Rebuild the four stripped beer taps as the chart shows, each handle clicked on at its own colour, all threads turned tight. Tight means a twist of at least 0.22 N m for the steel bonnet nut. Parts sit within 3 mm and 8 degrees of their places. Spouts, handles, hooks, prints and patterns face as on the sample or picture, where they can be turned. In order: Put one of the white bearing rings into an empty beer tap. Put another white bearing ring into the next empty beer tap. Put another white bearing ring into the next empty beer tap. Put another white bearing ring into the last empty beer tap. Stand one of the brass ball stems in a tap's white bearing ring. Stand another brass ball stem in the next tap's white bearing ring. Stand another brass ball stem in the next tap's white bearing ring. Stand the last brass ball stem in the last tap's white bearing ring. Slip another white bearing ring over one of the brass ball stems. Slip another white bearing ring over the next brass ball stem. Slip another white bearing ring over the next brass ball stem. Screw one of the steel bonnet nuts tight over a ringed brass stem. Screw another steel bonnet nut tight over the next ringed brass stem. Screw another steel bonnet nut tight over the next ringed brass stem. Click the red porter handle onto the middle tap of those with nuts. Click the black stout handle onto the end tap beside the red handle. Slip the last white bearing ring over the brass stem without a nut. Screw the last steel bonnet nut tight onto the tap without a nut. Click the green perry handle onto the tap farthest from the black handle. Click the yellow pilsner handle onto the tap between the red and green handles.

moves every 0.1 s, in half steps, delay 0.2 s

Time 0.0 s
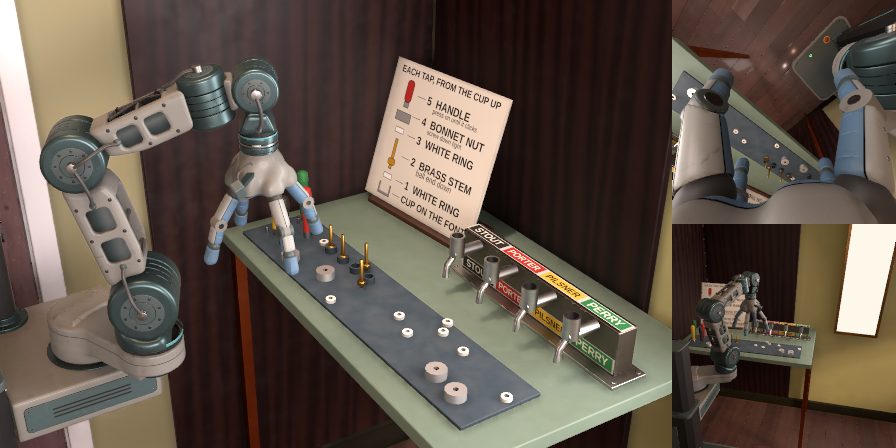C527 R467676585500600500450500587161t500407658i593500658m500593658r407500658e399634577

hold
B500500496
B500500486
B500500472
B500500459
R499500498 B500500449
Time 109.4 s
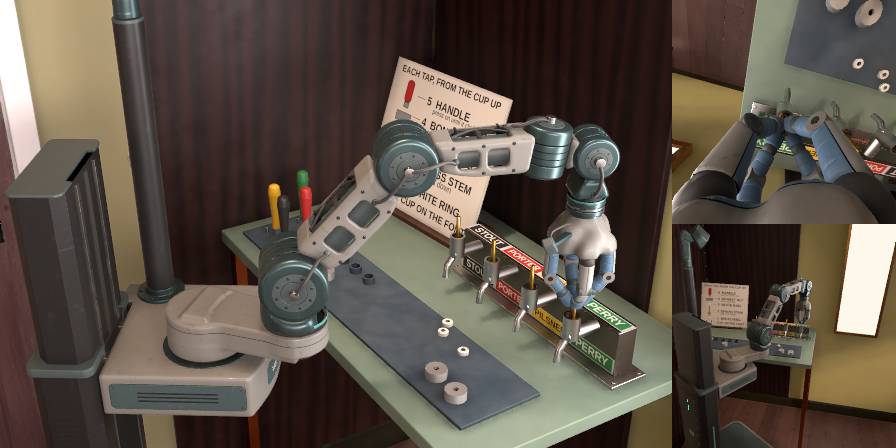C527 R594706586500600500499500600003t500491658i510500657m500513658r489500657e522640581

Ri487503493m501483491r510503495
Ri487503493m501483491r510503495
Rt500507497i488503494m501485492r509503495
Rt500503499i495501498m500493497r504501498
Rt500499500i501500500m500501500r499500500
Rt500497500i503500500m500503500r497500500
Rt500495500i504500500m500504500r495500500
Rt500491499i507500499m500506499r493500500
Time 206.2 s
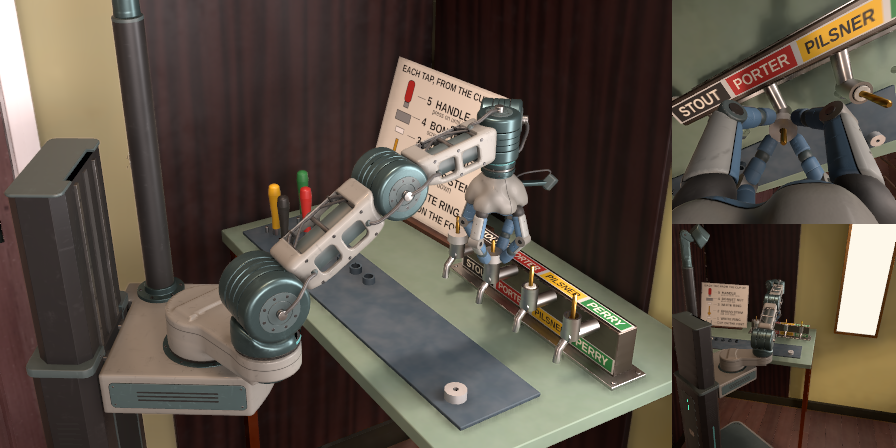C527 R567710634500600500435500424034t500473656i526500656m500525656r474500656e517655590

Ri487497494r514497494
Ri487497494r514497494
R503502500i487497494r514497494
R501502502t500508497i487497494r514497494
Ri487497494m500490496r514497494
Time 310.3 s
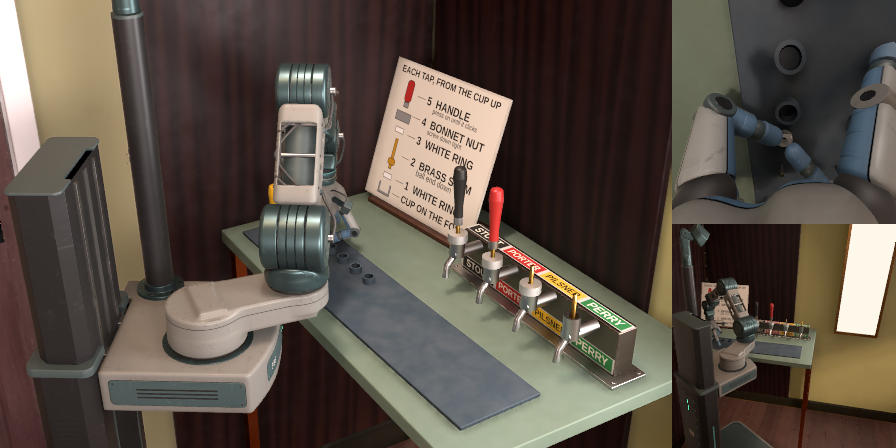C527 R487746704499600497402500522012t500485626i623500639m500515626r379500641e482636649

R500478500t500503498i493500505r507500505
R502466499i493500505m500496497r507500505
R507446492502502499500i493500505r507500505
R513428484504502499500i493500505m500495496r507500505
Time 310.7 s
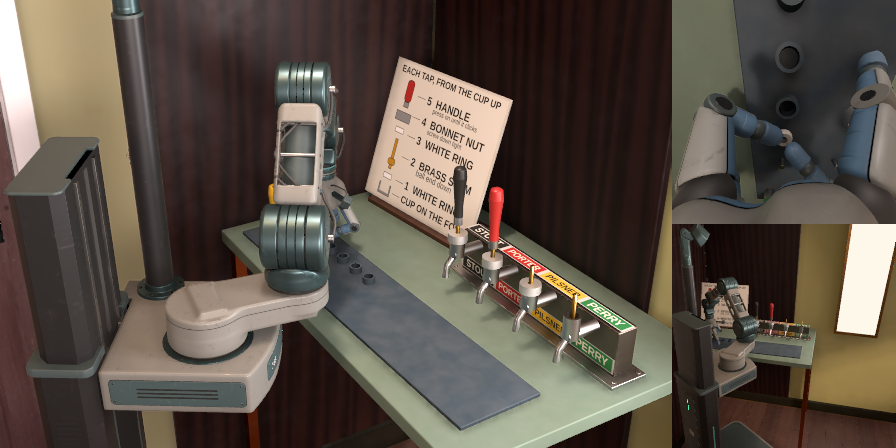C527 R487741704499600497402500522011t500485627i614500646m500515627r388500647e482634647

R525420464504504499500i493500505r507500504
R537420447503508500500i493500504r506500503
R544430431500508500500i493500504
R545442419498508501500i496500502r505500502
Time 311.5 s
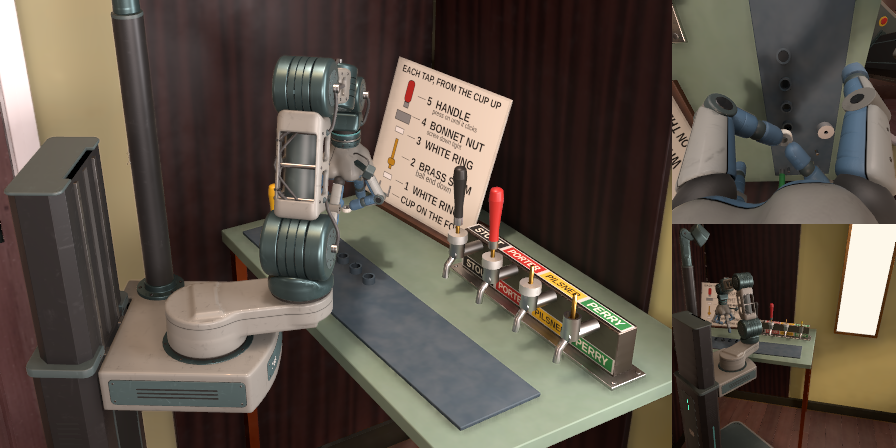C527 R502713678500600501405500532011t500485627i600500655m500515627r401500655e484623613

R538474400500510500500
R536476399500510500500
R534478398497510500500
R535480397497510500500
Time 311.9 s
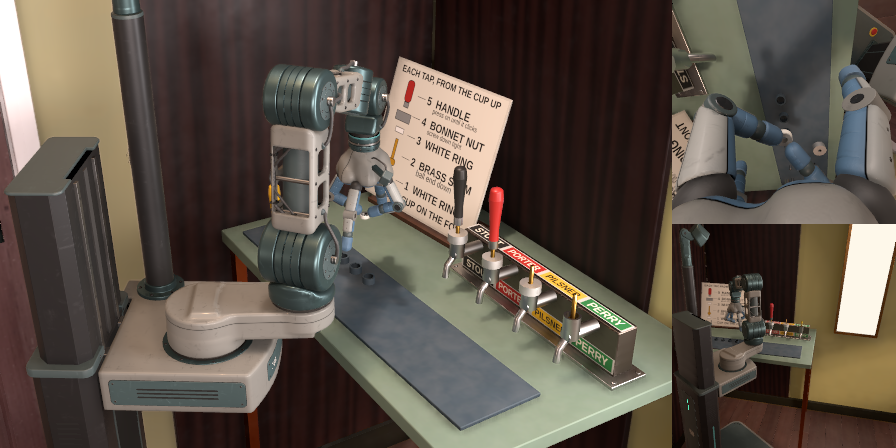C527 R510708659500600501408500538011t500485627i598500655m500515627r402500655e483621598

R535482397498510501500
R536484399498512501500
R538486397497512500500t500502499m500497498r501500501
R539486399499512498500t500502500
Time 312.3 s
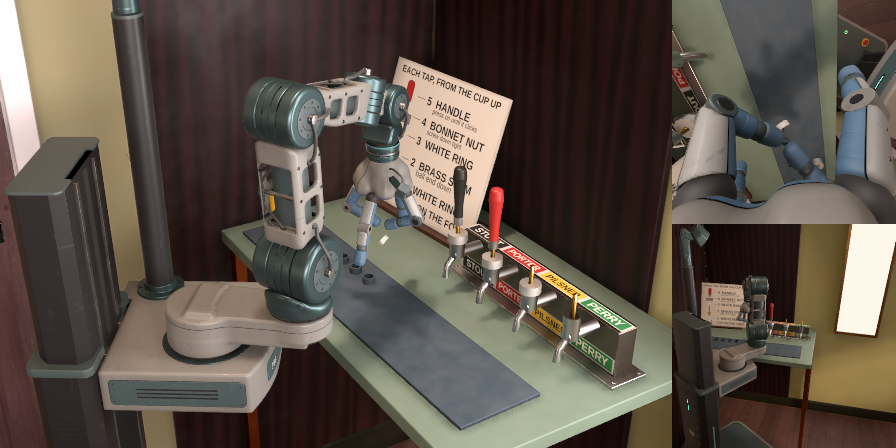C527 R517704637500600501411499546006t500487625i598500656m500512625r402500655e477621581

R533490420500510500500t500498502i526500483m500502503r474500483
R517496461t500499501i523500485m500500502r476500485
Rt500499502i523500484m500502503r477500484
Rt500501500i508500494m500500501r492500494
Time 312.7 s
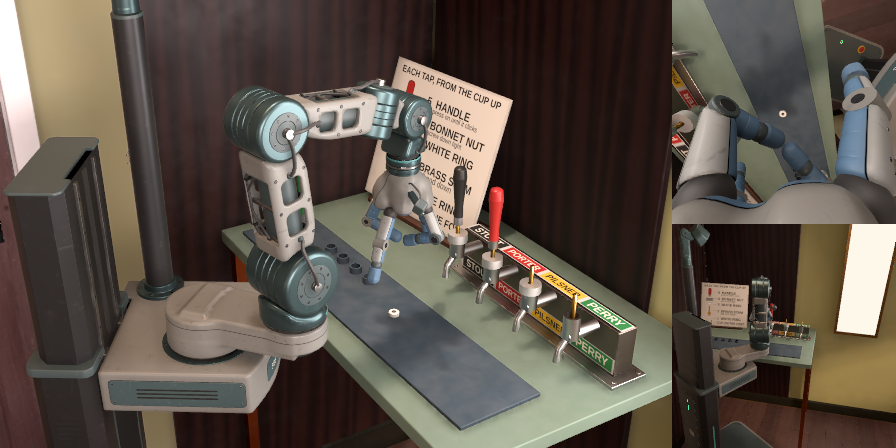C527 R525701618500600501415499552005t500487626i614500646m500511625r386500646e471621572

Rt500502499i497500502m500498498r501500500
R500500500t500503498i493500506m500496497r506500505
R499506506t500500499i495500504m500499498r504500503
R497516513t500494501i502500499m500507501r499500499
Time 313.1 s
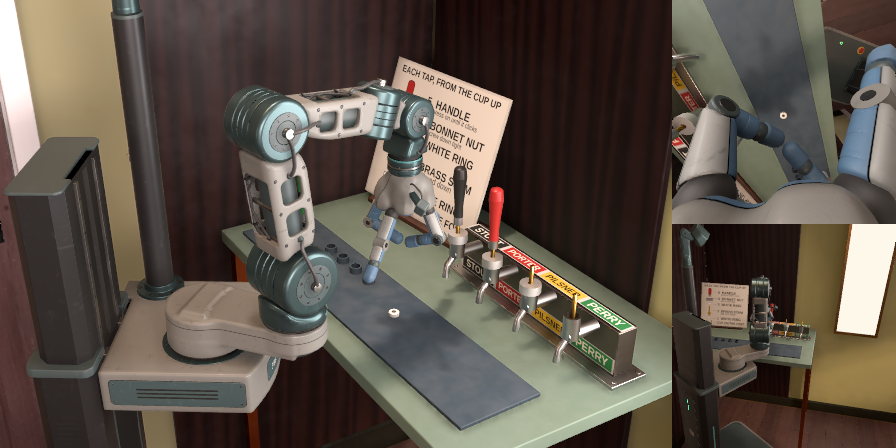C527 R525701618500600500415500552004t500488626i620500642m500510625r379500641e471621572

R493532523t500489502i506500494m500513503r494500495
R491548533500502500500t500489502i507500494m500513503
R491564540500504500500m500509502
R493578542500506500500r498500498
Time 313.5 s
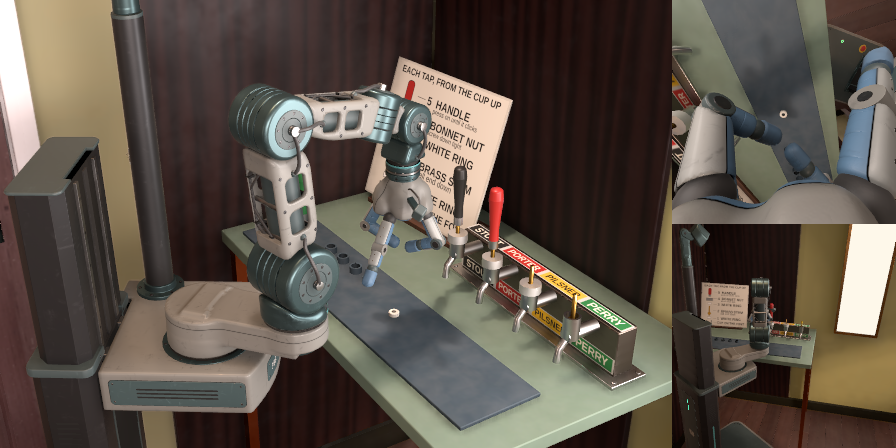C527 R524706622500600500415500552017t500481627i621500641m500517626r379500641e473621573

R492584538500506500500
R493584529502506499500
R495574519502504499500
R496562511
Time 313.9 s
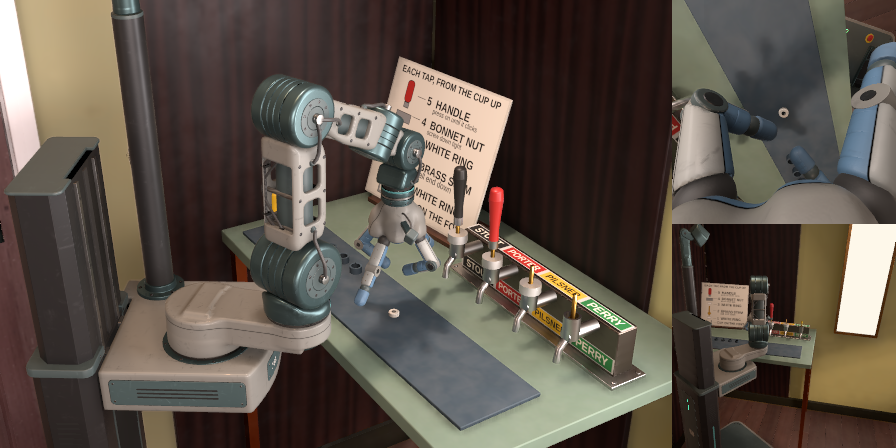C527 R522726631499600500417500556028t500477627i624500639m500523627r376500638e482621586

R498544504502502499500
R500528500
R500514500
R500506500
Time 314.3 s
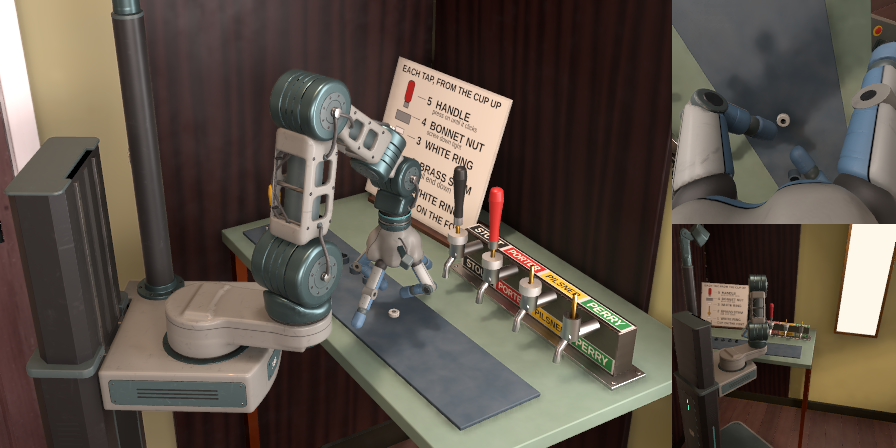C527 R522736632500600500418500558028t500477627i624500638m500523627r376500638e487622591

hold
hold
R500516500
R501534502
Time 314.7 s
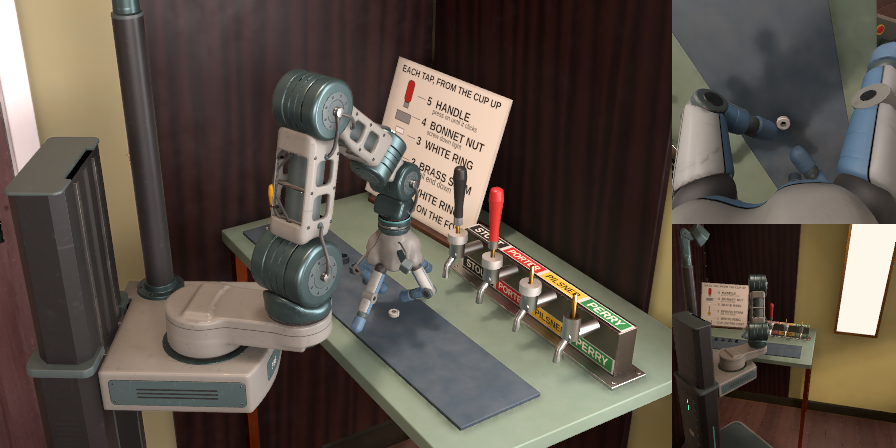C527 R521737632500600500418500558028t500477627i624500638m500523627r376500638e488622592

R501536502
R500530500e520512515
R499524498e516510510
R500518500500500500500e510508510
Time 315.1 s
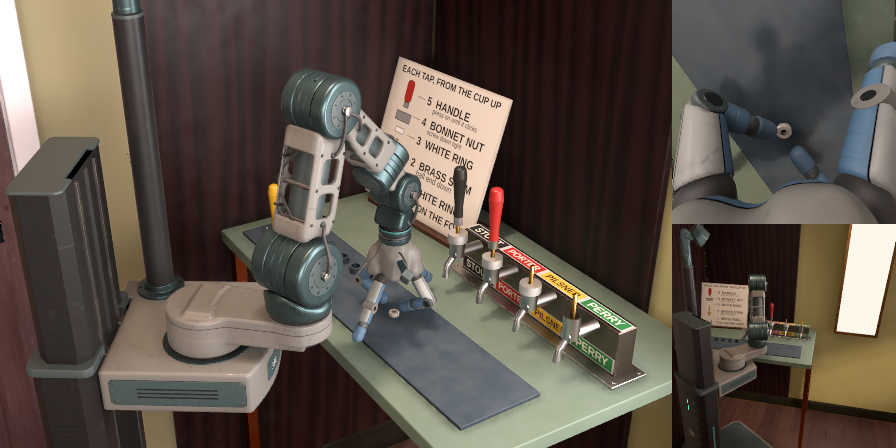C527 R522744633500600500418500558028t500477627i624500638m500523627r376500638e492624597

R500512500
R500506500
hold
hold
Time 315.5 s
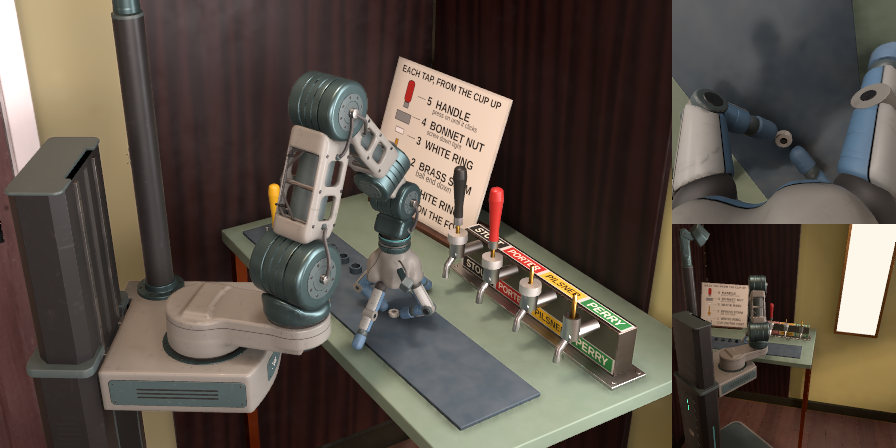C527 R522747632500600500418500557028t500477627i624500638m500523627r376500638e493625598

hold
R500500500t500511500m500489500
Rt500501499m500498499r501500501
Rt500504500m500496500r501500500
Rt500505500m500495500r501500500
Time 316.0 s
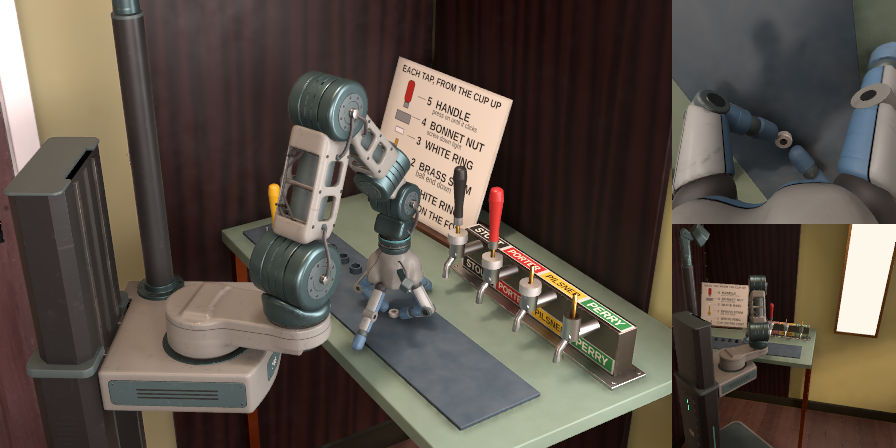C527 R522747632500600500418500558020t500481628i624500638m500519628r376500638e493625598

Rt500505500m500495500r500500499
Rt500505500m500495500
R500502500t500500498m500499498r499500500
Rt500501498i498500502m500497497r501500501
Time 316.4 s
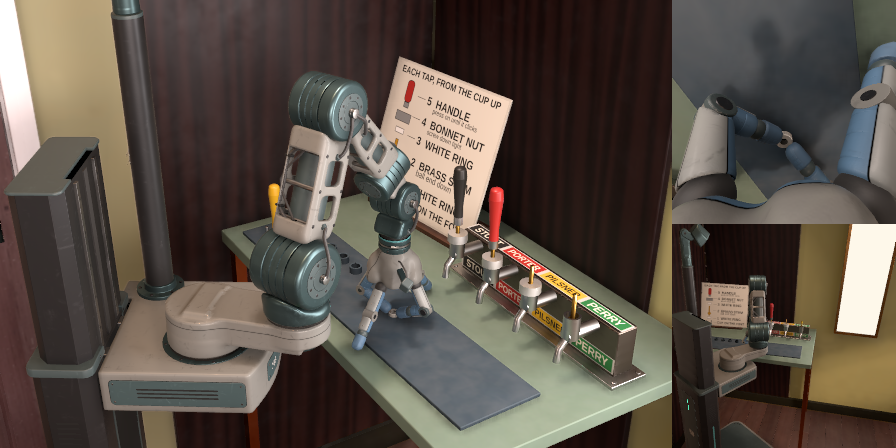C527 R522747633500600500418500558013t500484628i624500638m500516628r377500638e493625598

Ri496500504r503500503
Rt500502499i494500505m500496497r507500506
R500500500i494500505
Rr506500505
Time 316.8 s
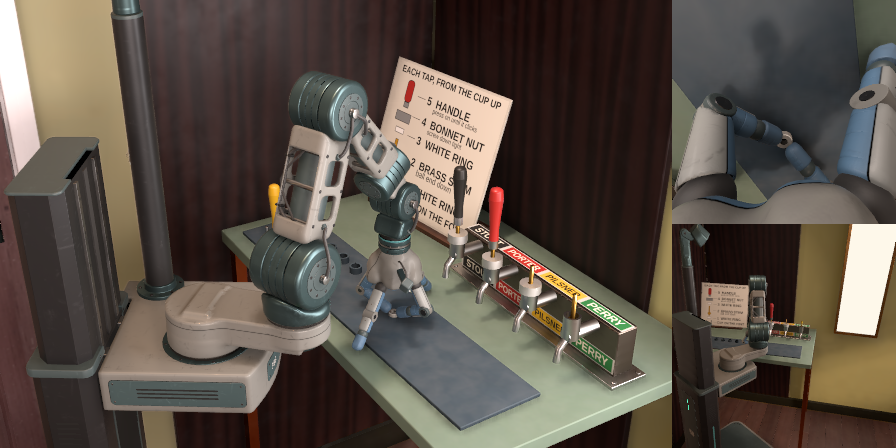C527 R522747633500600500418500557013t500484627i622500640m500516627r378500639e493625598

Ri493500505m500498499r507500505
R500502500
R500500500t500502499i493500505m500496498r507500505
R500498500t500503498i493500505m500496497r507500505
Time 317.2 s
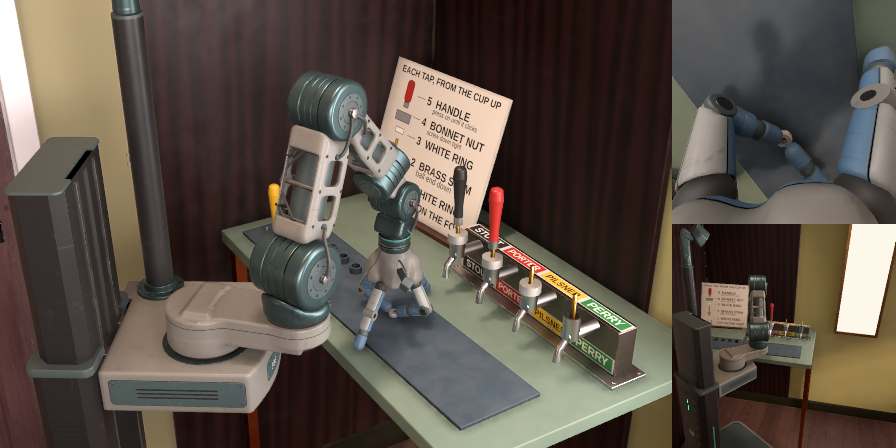C527 R522747633500600500418500557011t500485627i619500642m500515627r381500642e493625598

R500496500i493500505r507500505
R500492500i493500505r507500505
R500484500i493500505r507500505
R500474500i493500505m500495496r507500505
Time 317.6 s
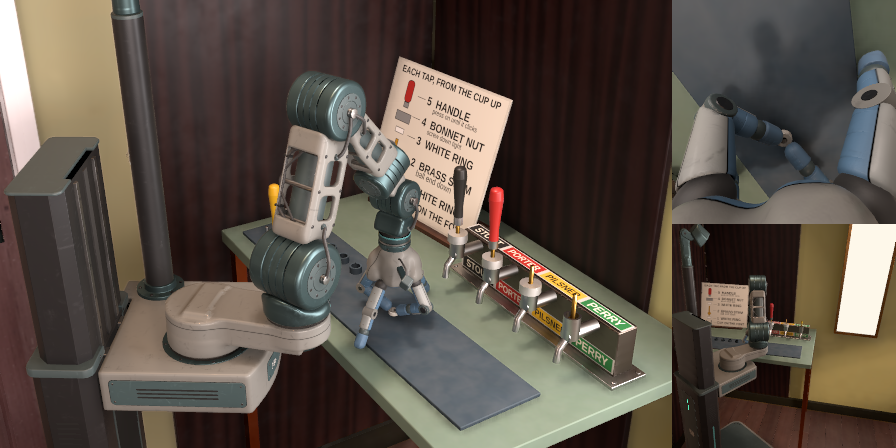C527 R522746633500600500418500557011t500485627i615500645m500515627r386500646e493624597

R500456500i493500505r507500504
R500434500i493500504r507500504
R505416496i492500504r508500504
R511404491
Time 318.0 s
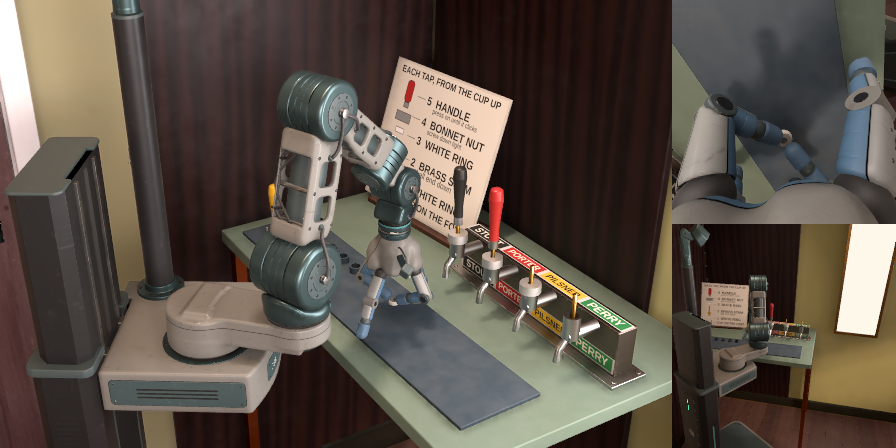C527 R522738633500600500418500558011t500485627i607500651m500515627r394500651e489623593

R522402480498502501500i494500503r505500503
R534410460498504501500
R542424438500506500500
R540438419500506500500
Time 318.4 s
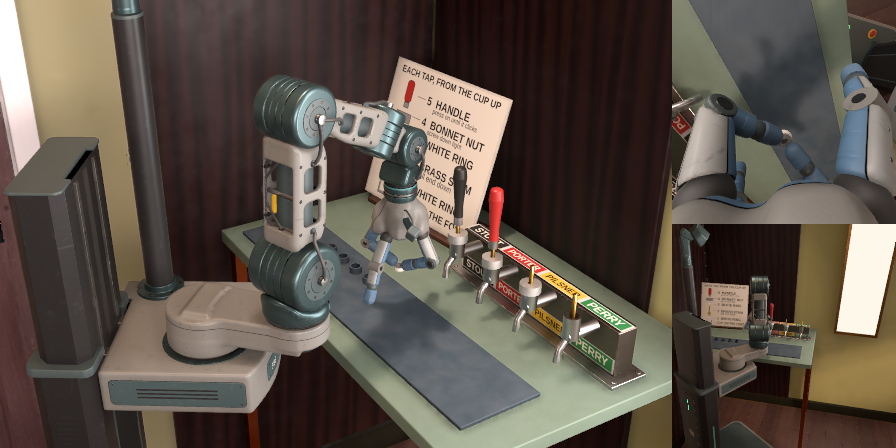C527 R526715628500600500419500559011t500485627i599500655m500515627r401500655e480621581

R533450407498506501500
R528462401498506501500
R525470397
R527474396499506498500
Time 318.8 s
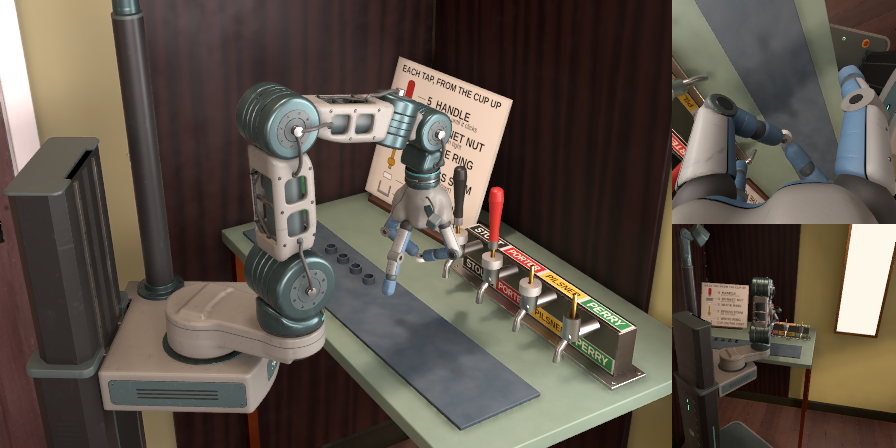C527 R534704609500600500422499562011t500485627i598500656m500515627r402500656e474621572

R531480398499508498500
R542484402498506501500
R559488414498506501500
R578494431499506498500
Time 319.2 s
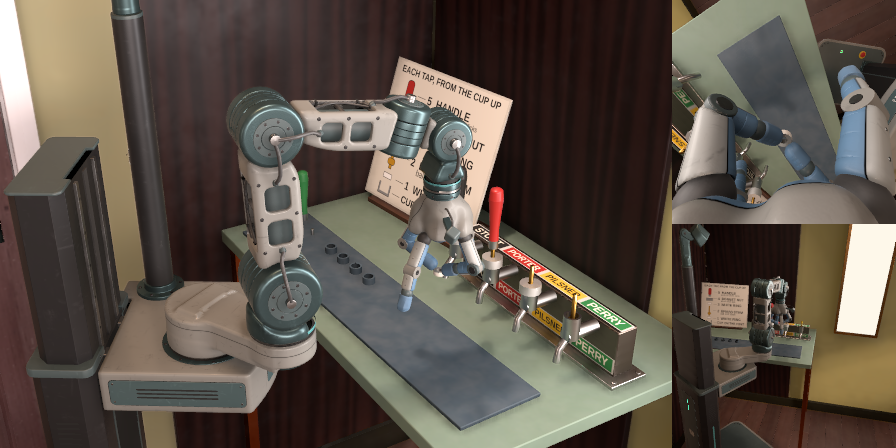C527 R541699586500600501424499565011t500485627i598500656m500515627r402500656e472621567

R596498456499506498500
R606502481499506498500
R611506503499506498500
R609508520499506498500
